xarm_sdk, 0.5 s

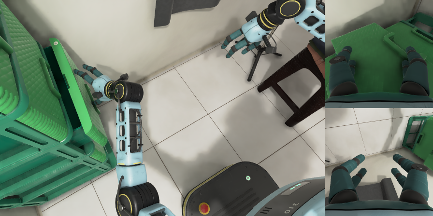R 558 -215 643, 21 27 -94, 8 95 29, 59, tips 18 -38 131, 19 38 131, -19 38 131, -19 -39 131. L 731 283 569, 72 43 -55, -62 4 -79, 112, tips 19 66 131, 19 -66 131, -19 -66 131, -19 66 131. Camera 287 244 1245, 32 -19 -93, -51 -86 0
right.set_servo_cartesian([557.7, -215.2, 643.1, 162.6, 10.3, 171.9])
right.set_gripper_position(451)
right.move_thumb(18.5, -37.6, 130.8)
right.move_index(18.6, 37.9, 130.9)
right.move_middle(-18.6, 38.2, 131.0)
right.move_ring(-18.6, -38.5, 131.1)
left.set_servo_cartesian([731.0, 283.5, 569.1, -124.8, 17.0, -71.0])
left.set_gripper_position(850)
left.move_thumb(18.6, 66.0, 131.1)
left.move_index(18.6, -66.1, 131.1)
left.move_middle(-18.6, -65.8, 131.2)
left.move_ring(-18.6, 66.3, 131.2)

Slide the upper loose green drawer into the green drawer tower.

right.set_servo_cartesian([557.7, -214.9, 643.3, 162.7, 10.3, 171.9])
right.set_gripper_position(453)
right.move_thumb(18.5, -38.0, 130.6)
right.move_index(18.6, 38.1, 130.6)
right.move_middle(-18.6, 38.6, 131.4)
right.move_ring(-18.6, -38.4, 131.2)
left.set_servo_cartesian([733.4, 334.4, 568.6, -124.7, 17.0, -70.9])
left.move_middle(-18.6, -66.1, 131.1)
left.move_ring(-18.6, 64.8, 131.2)
